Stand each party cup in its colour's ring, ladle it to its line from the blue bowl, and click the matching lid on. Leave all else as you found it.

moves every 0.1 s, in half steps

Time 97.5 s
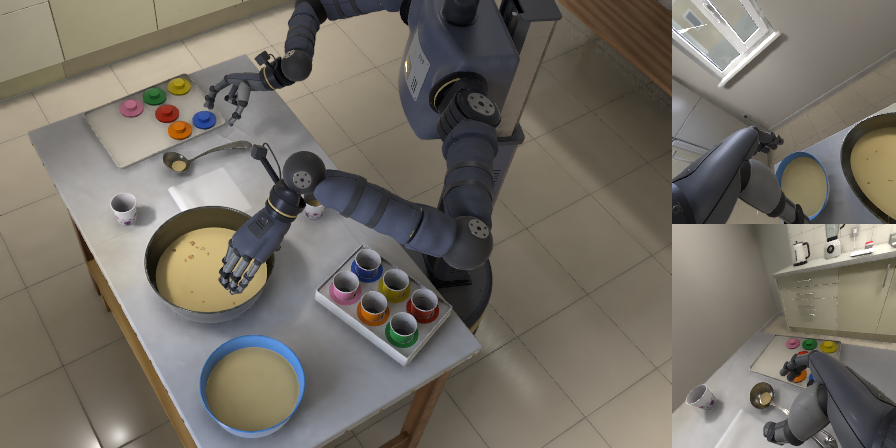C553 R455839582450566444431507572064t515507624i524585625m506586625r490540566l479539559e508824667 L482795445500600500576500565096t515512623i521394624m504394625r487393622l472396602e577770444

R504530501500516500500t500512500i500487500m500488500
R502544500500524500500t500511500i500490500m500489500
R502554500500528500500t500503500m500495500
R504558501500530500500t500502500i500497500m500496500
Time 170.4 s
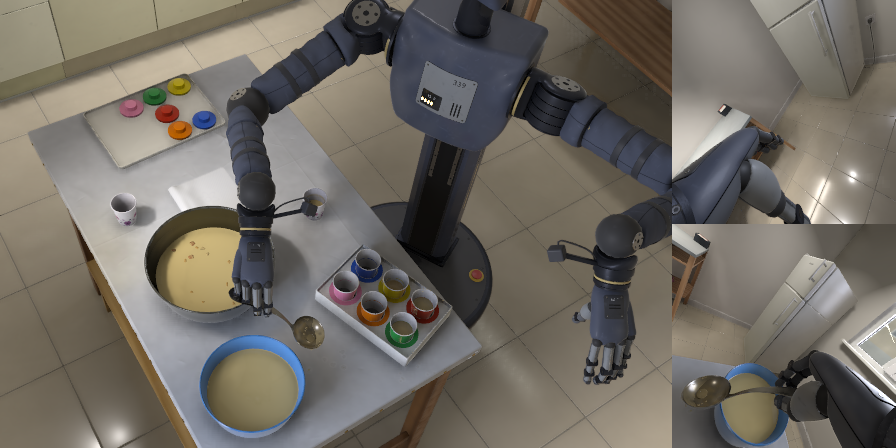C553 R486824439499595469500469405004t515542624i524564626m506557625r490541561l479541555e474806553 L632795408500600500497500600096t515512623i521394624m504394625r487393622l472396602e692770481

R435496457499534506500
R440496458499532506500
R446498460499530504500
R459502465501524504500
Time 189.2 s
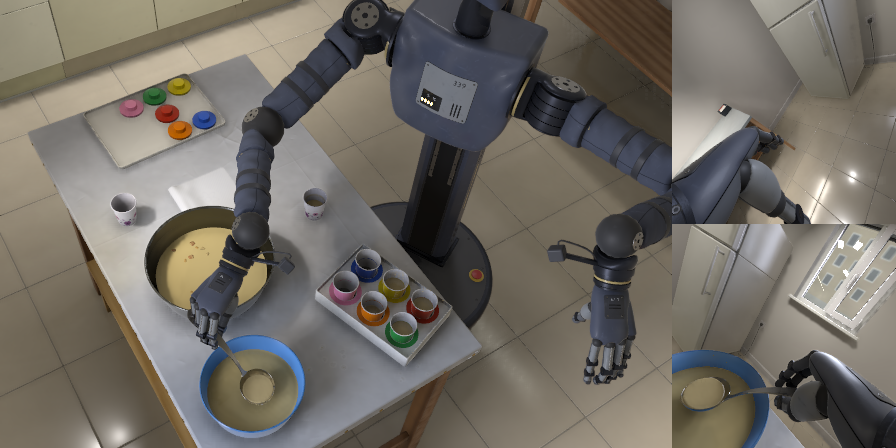C553 R466841431492592462448463423004t514542624i524564626m506557625r490541561l479541555e482815548 L632795408500600500497500600096t515512623i521394624m504394625r487393622l472396602e692770480

R492486506492500490500
R490488508489500485500
R489488510486500482500
R489488510486500482500
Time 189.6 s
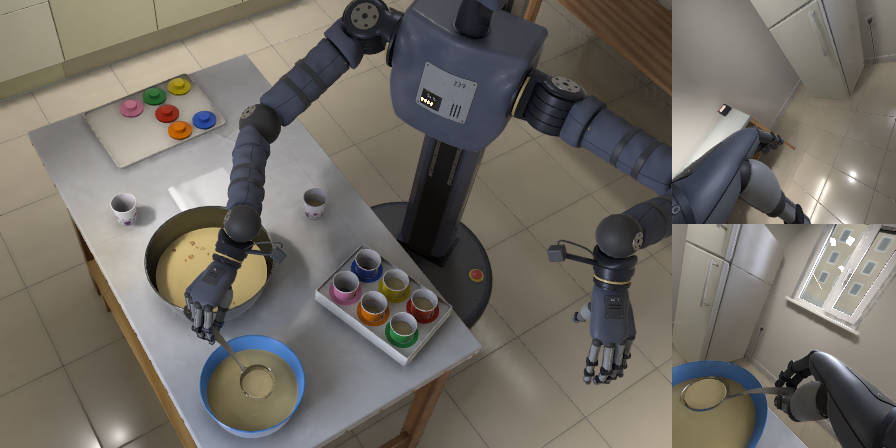C553 R464838432501589455444463426004t514542624i524564626m506557625r490541561l479541555e480816552 L632795408500600500497500600096t515512623i521394624m504394625r487393622l472396602e692770480

R492490508488500483500
R495494505491500487500e491500512
R497498503495500495500
R500498502497500497500
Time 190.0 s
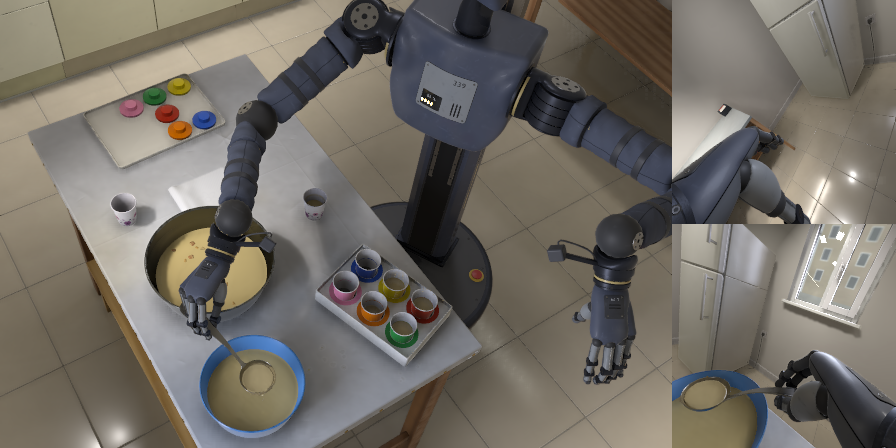C553 R463836433508585449441463428004t514542624i524564626m506557625r490541561l479541555e478817555 L631795408500600500497500600096t515512623i521394624m504394625r487393622l472396602e692770480

hold
R500498500
hold
hold
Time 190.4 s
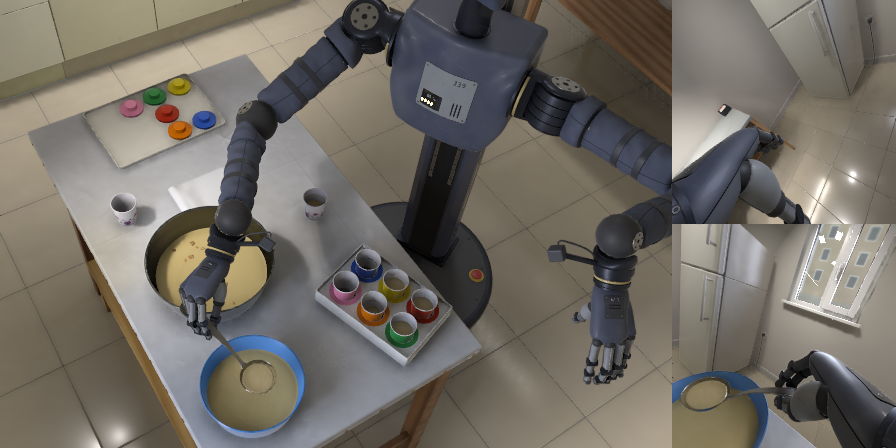C553 R463836433509585448441462429004t514542624i524564626m506557625r490541561l479541555e478817555 L632795408500600500497500600096t515512623i521394624m504394625r487393622l472396602e692770480

hold
hold
hold
hold
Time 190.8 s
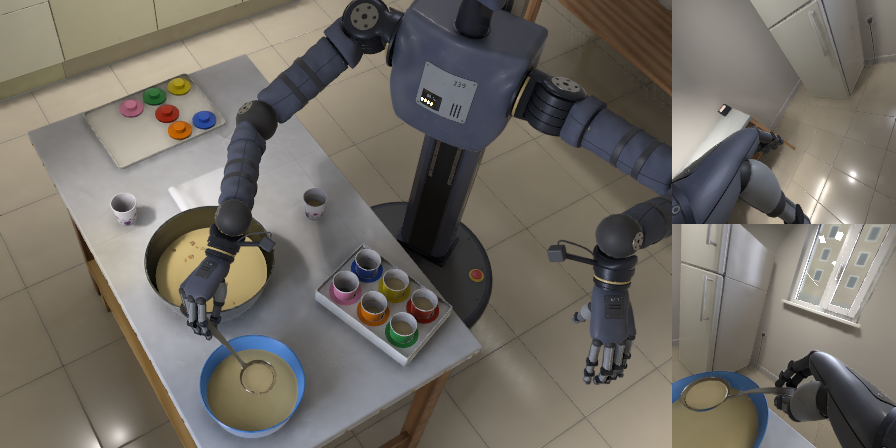C553 R463836433509585448441463429004t514542624i524564626m506557625r490541561l479541555e478817555 L632795408500600500497500600096t515512623i521394624m504394625r487393622l472396602e692770480

hold
hold
hold
hold
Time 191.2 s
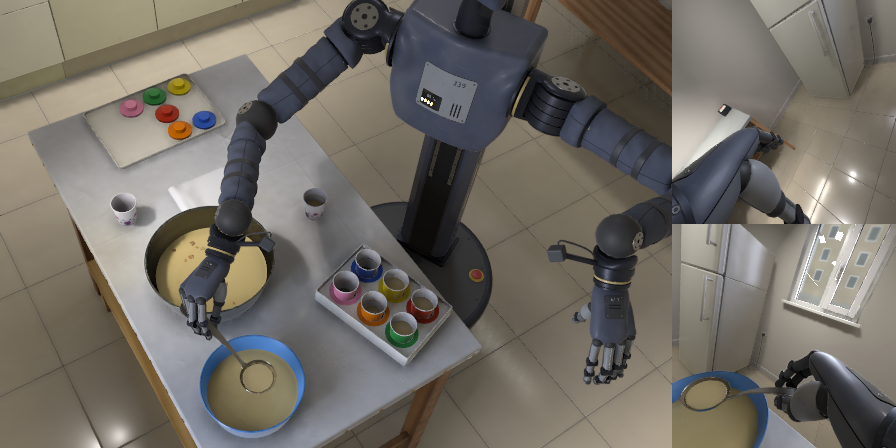C553 R463836433509585448441463429004t514542624i524564626m506557625r490541561l479541555e478817555 L632795408500600500497500600096t515512623i521394624m504394625r487393622l472396602e692770480

hold
hold
hold
hold
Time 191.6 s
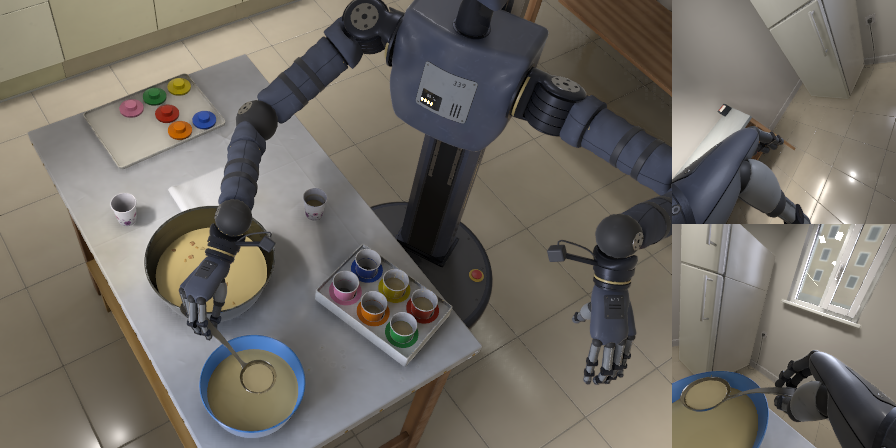C553 R463836433509585448441463429004t514542624i524564626m506557625r490541561l479541555e478817555 L632795408500600500497500600096t515512623i521394624m504394625r487393622l472396602e692770480

hold
R503498503498500501500
R508496508497500505500
R513494516
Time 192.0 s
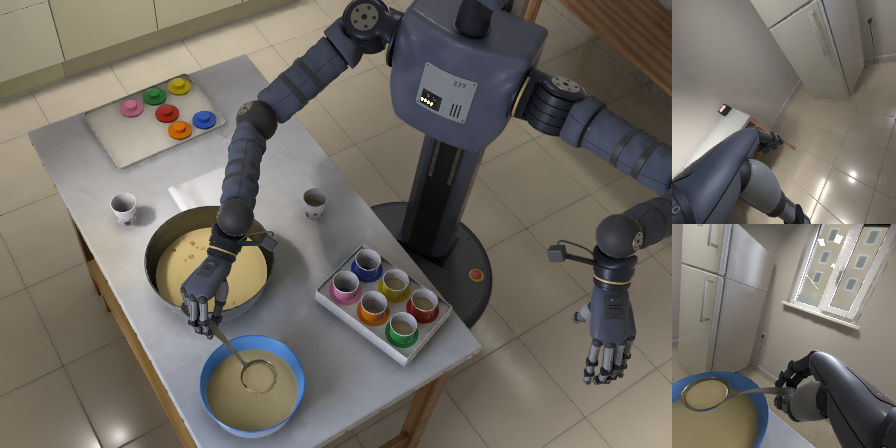C553 R464836433507585447442460429004t514542624i524564626m506557625r490541561l479541555e478818556 L632795408500600500497500600096t515512623i521394624m504394625r487393622l472396602e692770480

R519492521499498504500
R528490528499496504500
R537490534501494502500
R542494537504488501500
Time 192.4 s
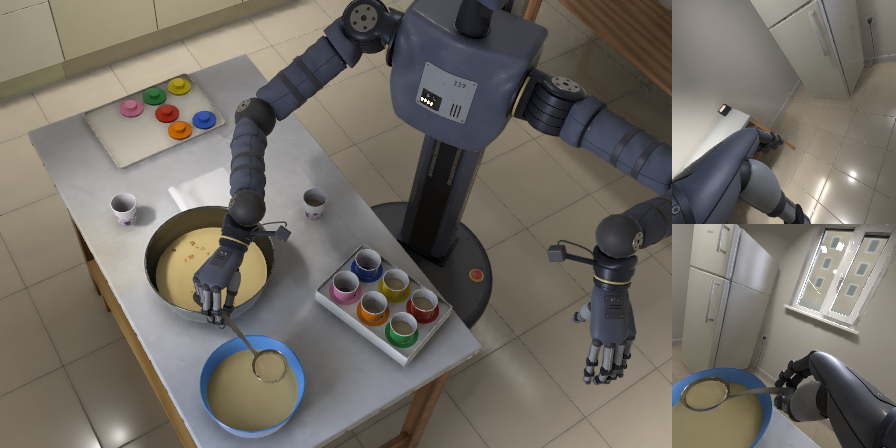C553 R470834439506585448445459428004t514542624i524564626m506557625r490541561l479541555e477820561 L632795408500600500497500600096t515512623i521394624m504394625r487393622l472396602e692770480

R546494540502480499500
R551498544503476497500
R553500544503472497500
R556504547503472497500e476488539
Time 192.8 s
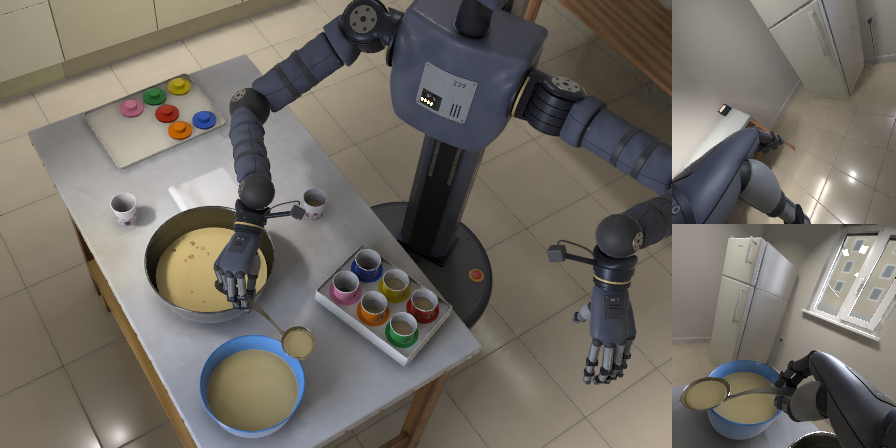C553 R480834447514586451455461419004t514542624i524564626m506557625r490541561l479541555e472820570 L631795408500600500497500600096t515512623i521394624m504394625r487393622l472396602e692770480

R560506548502472499500
R562508548501474496500
R561508546501476496500
R557510543503478497500
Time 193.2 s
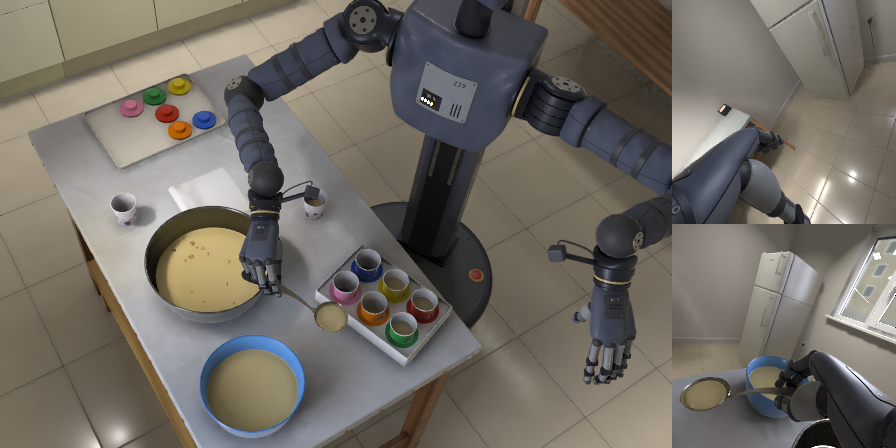C553 R496836459525586456474463411004t514541624i524564626m506557625r490541561l479541555e469820578 L632795408500600500497500600096t515512623i521394624m504394625r487393622l472396602e692770480

R554510540503480497500
R549510537501482496500
R540506531500486498500
R532500522498490501500
